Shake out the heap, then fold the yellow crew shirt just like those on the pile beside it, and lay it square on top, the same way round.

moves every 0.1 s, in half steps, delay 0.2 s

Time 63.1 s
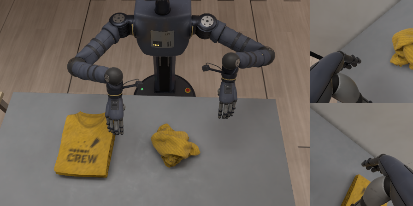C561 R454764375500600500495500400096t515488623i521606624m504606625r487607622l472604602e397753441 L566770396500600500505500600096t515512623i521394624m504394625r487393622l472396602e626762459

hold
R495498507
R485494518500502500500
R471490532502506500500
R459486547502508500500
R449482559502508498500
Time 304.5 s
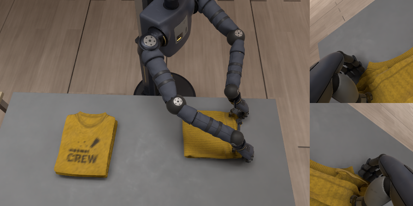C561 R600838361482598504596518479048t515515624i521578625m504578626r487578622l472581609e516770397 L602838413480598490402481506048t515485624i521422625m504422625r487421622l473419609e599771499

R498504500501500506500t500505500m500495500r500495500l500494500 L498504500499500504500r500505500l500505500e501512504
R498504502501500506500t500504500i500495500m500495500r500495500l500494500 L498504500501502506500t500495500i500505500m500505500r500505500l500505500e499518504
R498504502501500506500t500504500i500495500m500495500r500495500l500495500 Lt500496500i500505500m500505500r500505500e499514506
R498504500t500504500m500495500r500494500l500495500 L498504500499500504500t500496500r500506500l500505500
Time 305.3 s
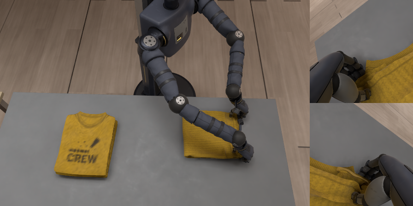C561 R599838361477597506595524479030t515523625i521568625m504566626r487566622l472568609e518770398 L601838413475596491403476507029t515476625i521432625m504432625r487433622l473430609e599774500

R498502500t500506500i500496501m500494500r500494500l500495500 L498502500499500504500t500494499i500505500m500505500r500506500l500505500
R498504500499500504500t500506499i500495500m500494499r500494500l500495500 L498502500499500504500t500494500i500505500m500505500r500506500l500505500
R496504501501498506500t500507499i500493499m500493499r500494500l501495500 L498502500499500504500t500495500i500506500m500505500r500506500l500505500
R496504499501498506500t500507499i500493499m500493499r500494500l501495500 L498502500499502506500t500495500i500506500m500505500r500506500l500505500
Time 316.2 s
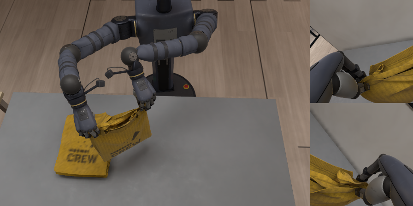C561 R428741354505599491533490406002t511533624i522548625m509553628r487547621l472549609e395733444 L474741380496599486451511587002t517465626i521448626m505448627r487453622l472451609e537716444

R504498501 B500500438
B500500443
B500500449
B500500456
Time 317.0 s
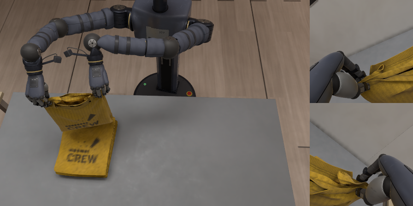C561 R376741388502599490501489401002t510534624i522548625m509553628r487548621l472549609e373733485 L428741397492599487482511598002t517465626i521448626m505448626r487453622l472451609e507716437

R504498499 L504500499
B508500499
B523500501
R499504492 L499502494502500500500 B536500501
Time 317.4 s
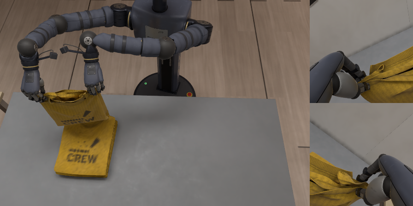C561 R372741392501599489497489401002t510534624i522548625m509553628r487548622l472549609e372733491 L424741400491599488485511598002t517465626i521448626m505448626r487453622l472451609e503716436

B542500501
B540500500
B529500500
B513500500
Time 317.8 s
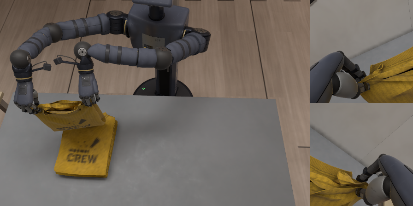C561 R367742375501599490497490401002t510534624i522548625m510553628r487548621l472549609e367733478 L419742383491599489485510598002t517465626i521448626m505448626r487453622l472451609e499716423

hold
hold
hold
L502500498
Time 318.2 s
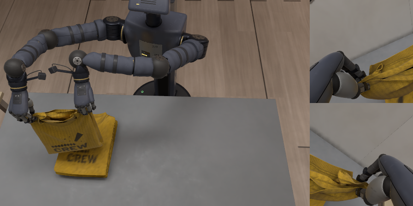C561 R365742370502600490497490401002t510534624i522548625m510553628r487548622l472549609e365732471 L417742378491599489485510598002t517465626i521448626m505448626r487453622l472451609e497716416

hold
hold
hold
hold
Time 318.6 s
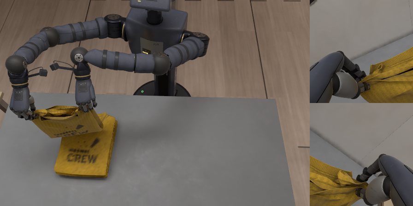C561 R365742371501599490497490401002t510534624i522548625m510553628r487548622l472549609e365733471 L417742378491599489485510598002t517465626i521448626m505448626r487453622l472451609e497716416

hold
R502500500
L499504494
hold
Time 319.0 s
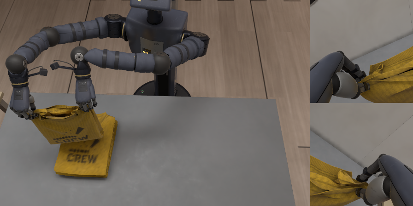C561 R366741372501599489497489401002t510534624i522548625m510553628r487548622l472549609e365733471 L418741380491599488485510598002t517465626i521448626m505448626r487453622l472451609e497716416

hold
hold
hold
hold
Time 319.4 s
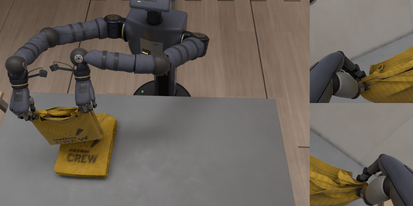C561 R365741371501599490497490401002t510534624i522548625m510553628r487548622l472549609e365733471 L417741379491599488485510598002t517465626i521448626m505448626r487453622l472451609e497716416

hold
hold
hold
hold
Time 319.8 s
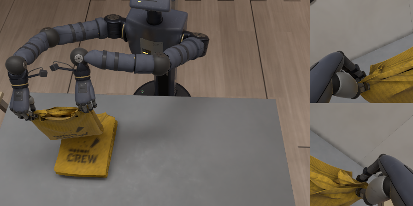C561 R365741371501599490497490401002t510534624i522548625m510553628r487548622l472549609e365733471 L417741379491599488485510598002t517465626i521448626m505448626r487453622l472451609e497716416

hold
hold
hold
hold
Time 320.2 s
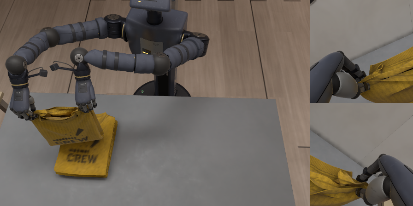C561 R366741371501599490497490401002t510534624i522548625m510553628r487548622l472549609e365733471 L417741379491599488485510598002t517465626i521448626m505448626r487453622l472451609e497716416

hold
hold
hold
R501500496 L501500494
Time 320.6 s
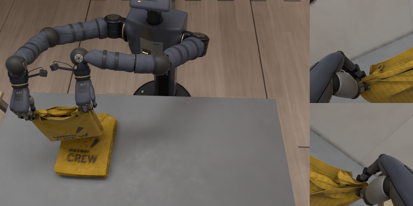C561 R366741371501599490497490401002t510534624i522548625m510553628r487548622l472549609e365733471 L417741379491599488485510598002t517465626i521448626m505448626r487453622l472451609e497716416

R501500490498502500500 L502500488498502500500e504494501
R502500484494502499500 L503500480494502499500
R503500480494504501500 L506500475494502499500
R503500476492504501500 L504502468492504501500
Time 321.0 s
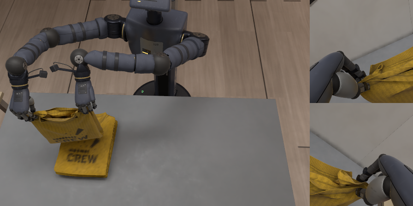C561 R366742370502599488497488401002t510534624i522548625m510553628r487548622l472549609e365733470 L417742377491599487486512598002t517465626i521448626m505448626r487453622l472451609e497716416

R504502472492504499500 L505502462492506501500
R504502470492504499500 L504500460492506499500
R502502470490504501500 L503500462490504501500
R502500472490506501500 L503502464490504501500
